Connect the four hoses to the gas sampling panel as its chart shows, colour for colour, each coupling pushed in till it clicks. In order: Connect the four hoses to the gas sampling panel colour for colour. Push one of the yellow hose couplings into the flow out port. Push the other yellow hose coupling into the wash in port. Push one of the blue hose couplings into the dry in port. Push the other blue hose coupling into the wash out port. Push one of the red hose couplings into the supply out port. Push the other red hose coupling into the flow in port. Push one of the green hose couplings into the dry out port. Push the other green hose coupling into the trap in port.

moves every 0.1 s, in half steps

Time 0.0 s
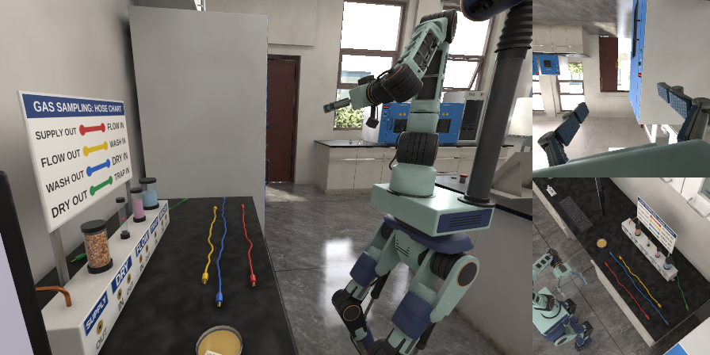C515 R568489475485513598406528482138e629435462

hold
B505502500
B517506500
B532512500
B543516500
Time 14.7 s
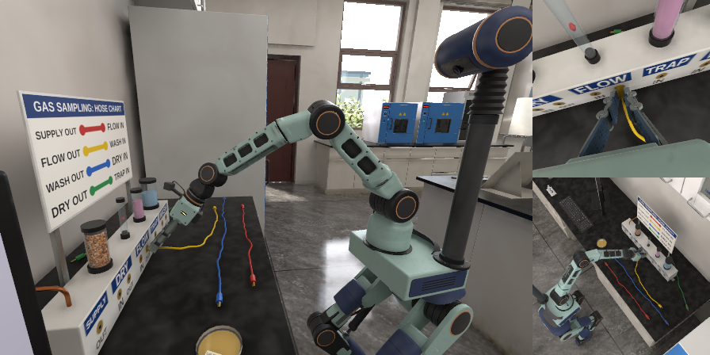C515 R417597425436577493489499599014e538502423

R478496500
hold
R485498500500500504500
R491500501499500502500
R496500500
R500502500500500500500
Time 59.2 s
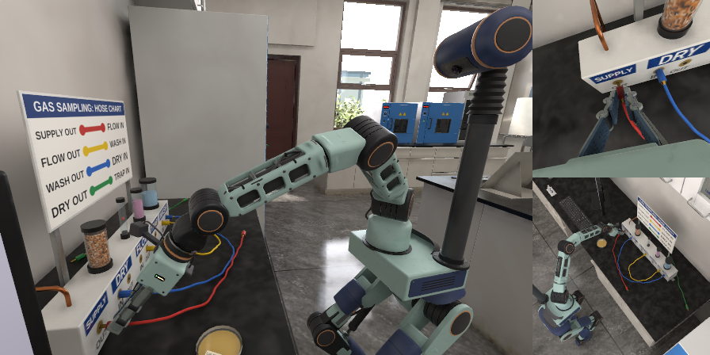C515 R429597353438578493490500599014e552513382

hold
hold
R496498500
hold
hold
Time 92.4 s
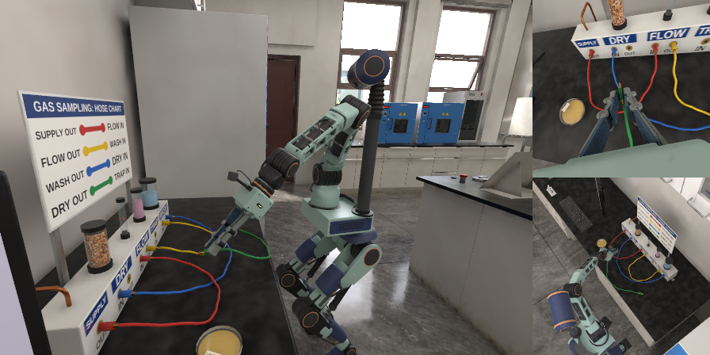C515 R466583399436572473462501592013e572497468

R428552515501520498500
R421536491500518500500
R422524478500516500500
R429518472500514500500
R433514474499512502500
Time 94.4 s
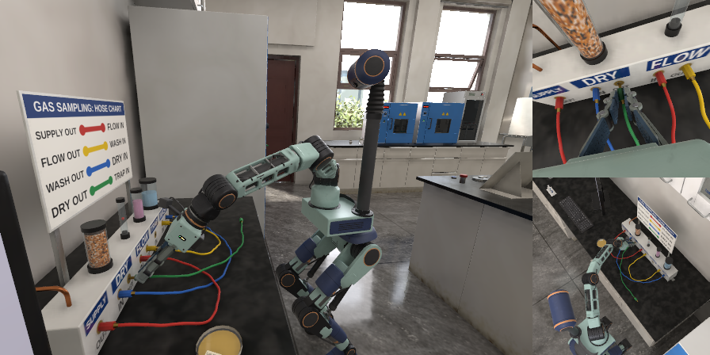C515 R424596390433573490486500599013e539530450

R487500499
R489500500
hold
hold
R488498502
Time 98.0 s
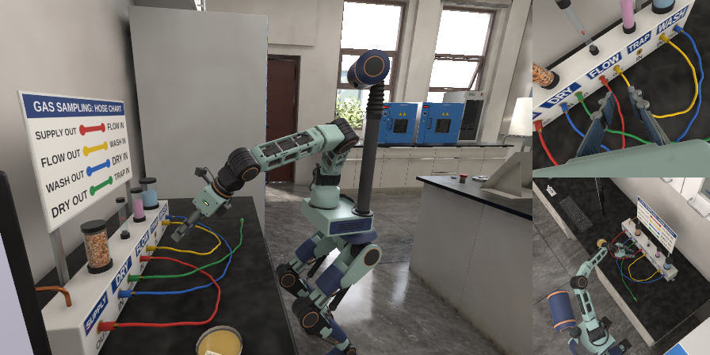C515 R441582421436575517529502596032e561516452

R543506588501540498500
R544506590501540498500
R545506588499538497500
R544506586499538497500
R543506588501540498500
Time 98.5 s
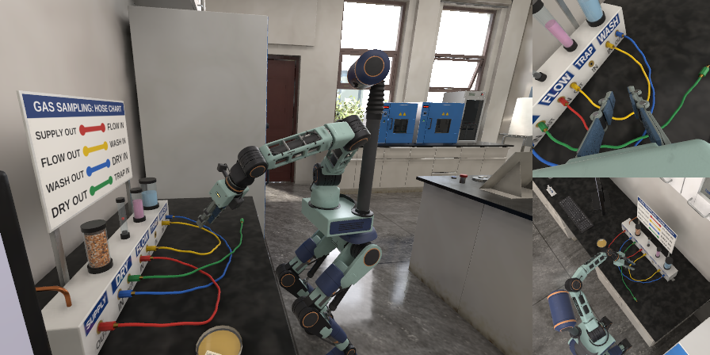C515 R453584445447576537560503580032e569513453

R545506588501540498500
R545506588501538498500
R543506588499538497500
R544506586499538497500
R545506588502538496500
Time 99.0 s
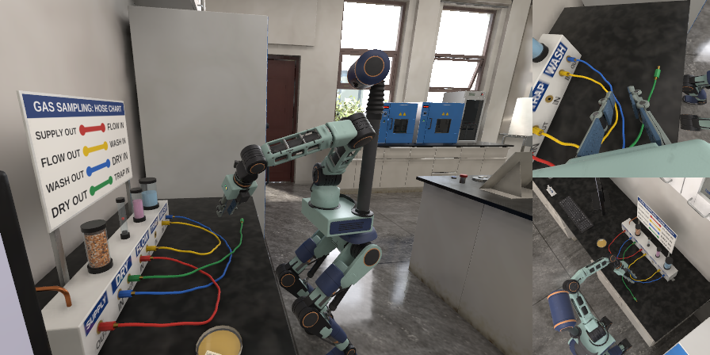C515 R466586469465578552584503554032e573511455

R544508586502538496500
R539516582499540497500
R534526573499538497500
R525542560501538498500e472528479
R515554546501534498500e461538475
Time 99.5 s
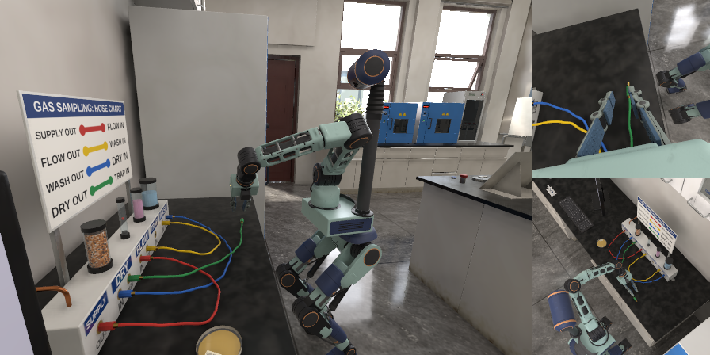C515 R476592489486579560598501521032e570513453

R509556530499528497500
R504542517498520499500
R501522507
R499508502500502500500
hold
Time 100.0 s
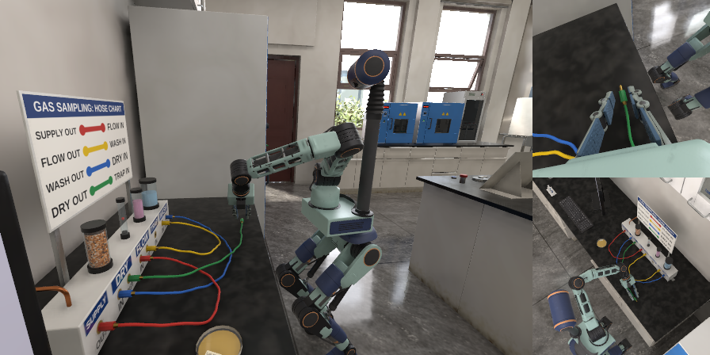C515 R477601493497579561600500506032e563519450

hold
R502508494500498500500
R503516493500496500500
R502518494
R498516499
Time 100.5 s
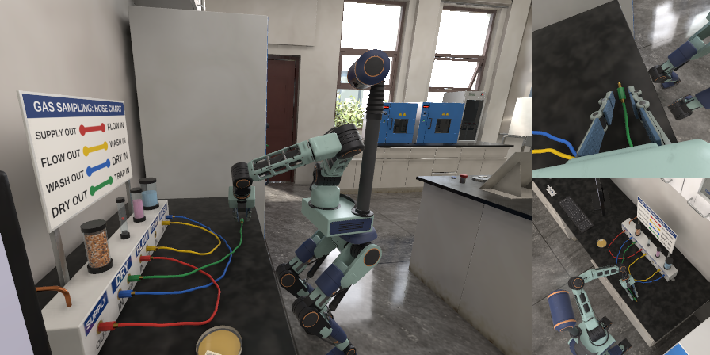C515 R477604492496579561600500507032e563520449

R498516499
R500514500
hold
hold
R500502500500500500493
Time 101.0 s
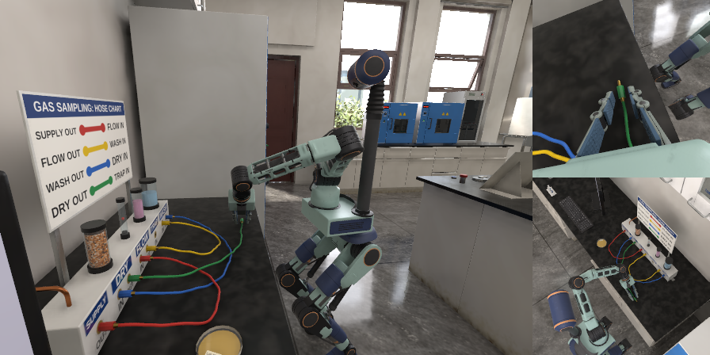C515 R477606492496579561600500507031e563521449

R501502498500500500468
hold
hold
hold
hold
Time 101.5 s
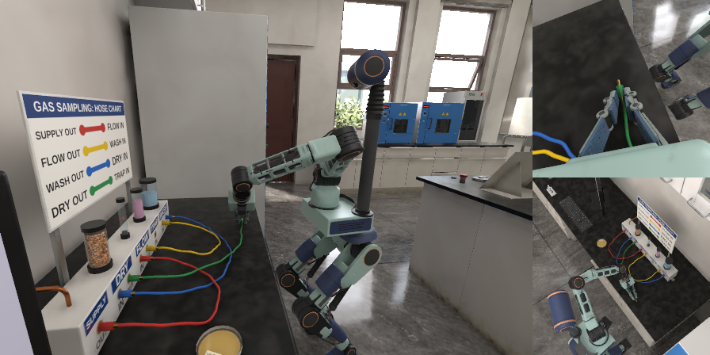C515 R477606492496579561600500507014e563521449

hold
R498496499500498500500
R494484498500492500500
R492470494500484500500
R488454488500474500500
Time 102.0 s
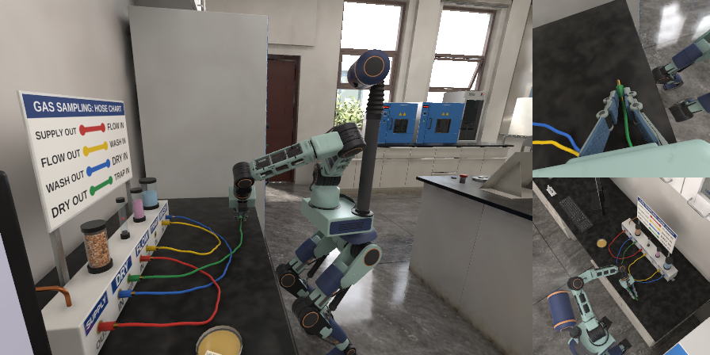C515 R476602491490579561599500516014e565519450

R481444483500466500500
R475444481500464500500
R472450479502464501500
R468456473502464501500
R467462471500464500500
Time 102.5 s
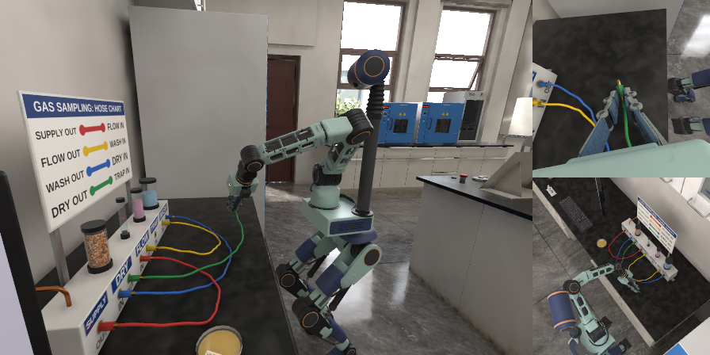C515 R468588485471579554588500548014e572508457

R461468468500462500500
R458476465499462502500
R456484460499464502500
R454490459500464500500
R450496455500462500500
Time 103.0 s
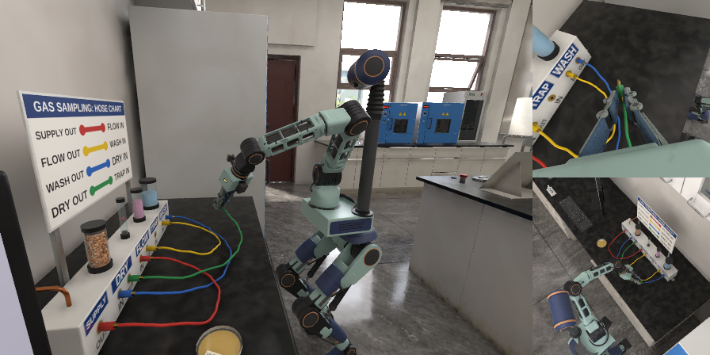C515 R456583475454579540566500576014e571502463

R447500451500462500500
R448504454499464502500
R446504453499462502500
R448504454500462500500
R448506454498462499500
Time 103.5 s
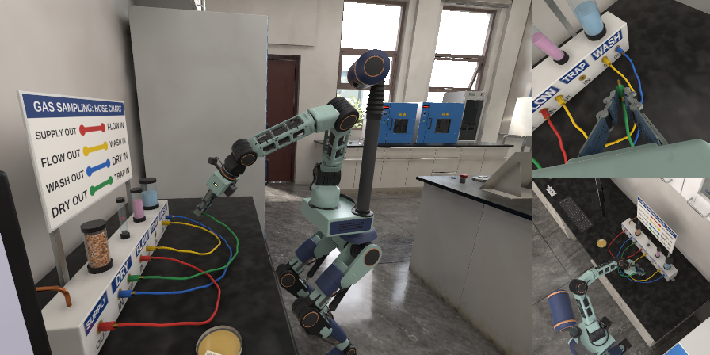C515 R441584462443579523535499594014e562499467

R450512455497464501500
R452514460497464501500
R453522463500462500500
R455532468498462499500
R459540474498464499500
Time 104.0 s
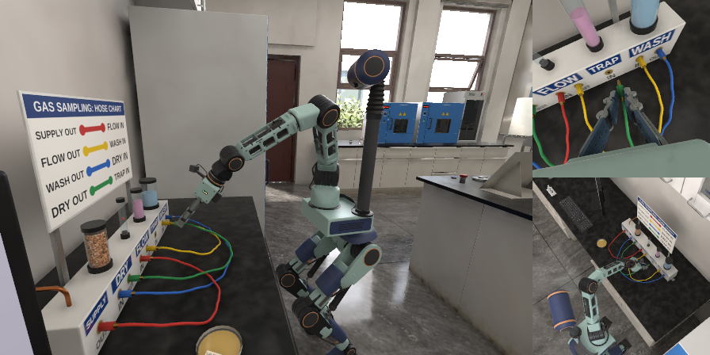C515 R428590452438579502502499600014e548497473

R462542482498468499500
R463534489498478499500
R468520493498488499500
R480510496
hold
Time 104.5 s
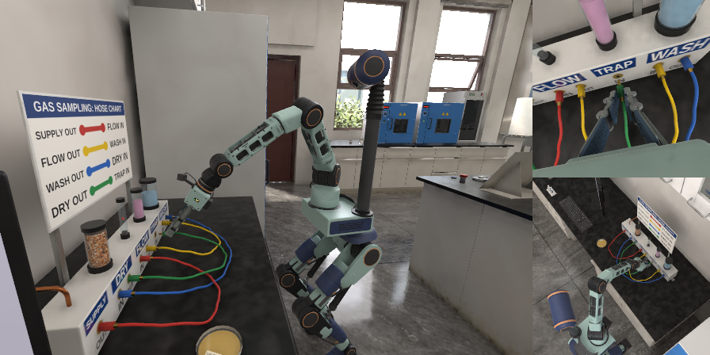C515 R420596449439579492487500599014e535498478

hold
hold
R496502500499498502500
R488502502499496502500
R487502501
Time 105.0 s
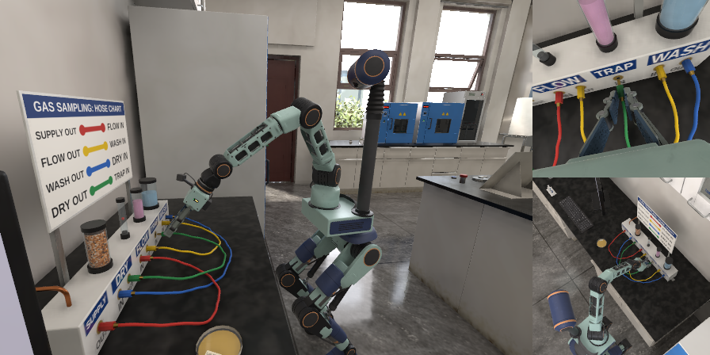C515 R419597449439578491485500599014e534498479

R487500499
R488500497
R489500500
hold
R496498500
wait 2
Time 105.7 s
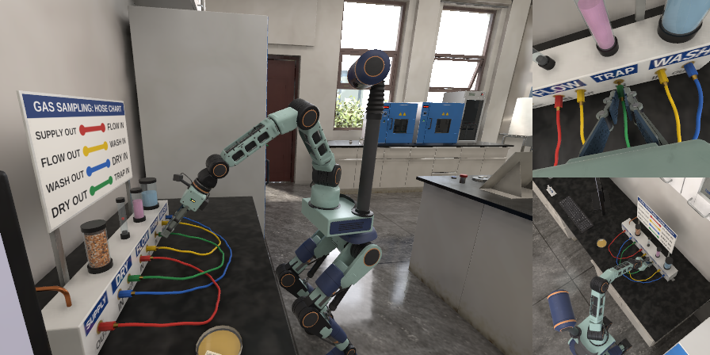C515 R417597449439579491485500599014e532499479

R489498500
R483498499498500504500
R479498498
R481498499500500504500
R478496500500500506500
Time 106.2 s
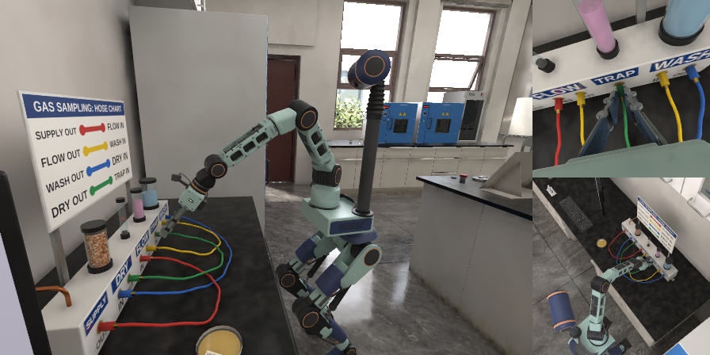C515 R415597449439579491485500599014e531500479

R478496500
R477496499
R480496500
hold
hold
R487496499498500504500
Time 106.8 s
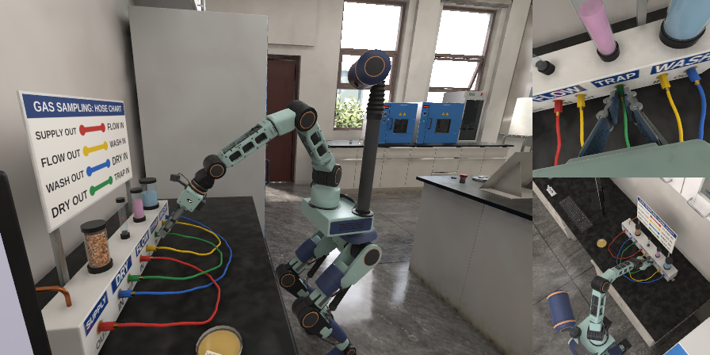C515 R414597448438578491485500599014e530501479

R496498500499500502500
R500500500500500500500
R506500500501500498500
hold
R506502500
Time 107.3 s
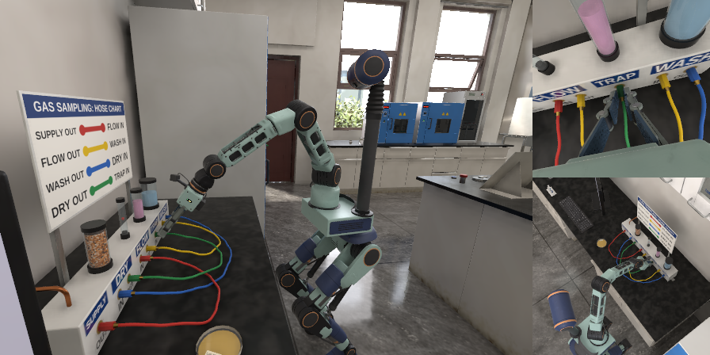C515 R414597448439578491485500599014e530500479

hold
hold
R500500500500500500500
hold
hold
hold
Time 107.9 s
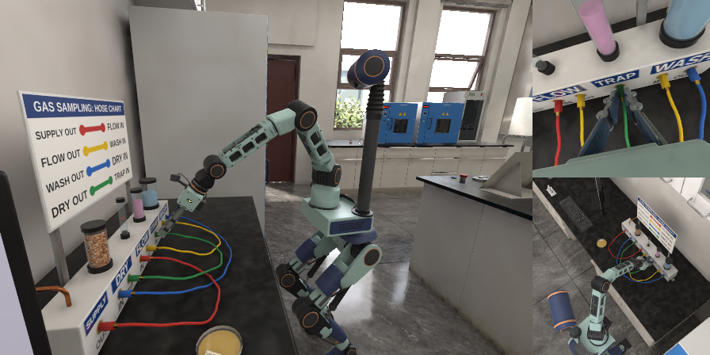C515 R414597448438578491485500599014e530500479

R502500501500500500518
hold
hold
R500498500
hold
hold
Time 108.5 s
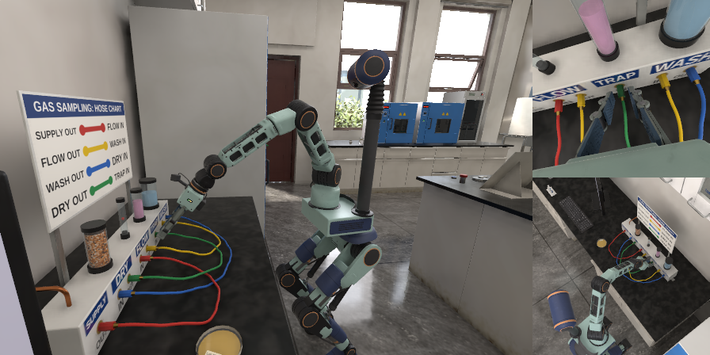C515 R414596448438578491485500599032e531500479

R503494499501500498500
R511478500
R521456502
R529434504
R533420503
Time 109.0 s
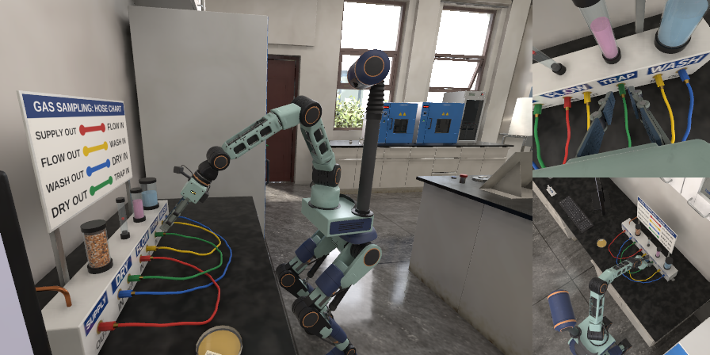C515 R418588449439578491485500599032e536495482

R539416506
R543418505
R546422504
R543432505
R533448503
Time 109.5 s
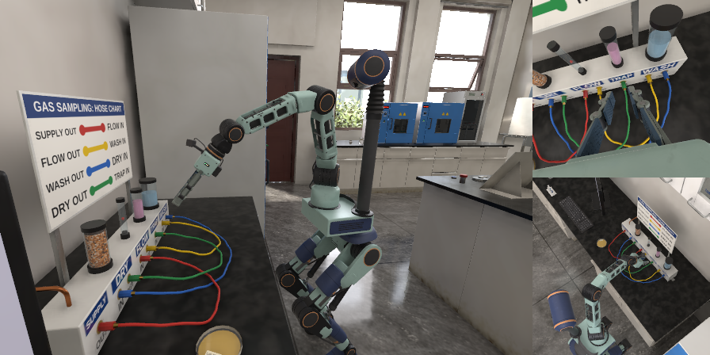C515 R430566450439578490485501599032e549485491

R519470501
R508486501
hold
hold
hold
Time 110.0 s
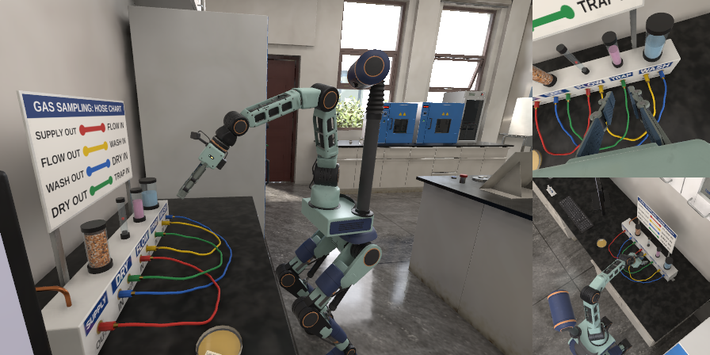C515 R433562451439579491485500599032e552484493

hold
hold
hold
hold
hold
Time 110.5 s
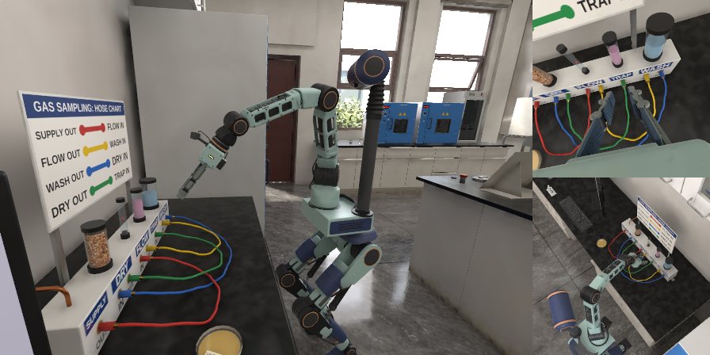C515 R433562451439579491485500599032e552484493

done
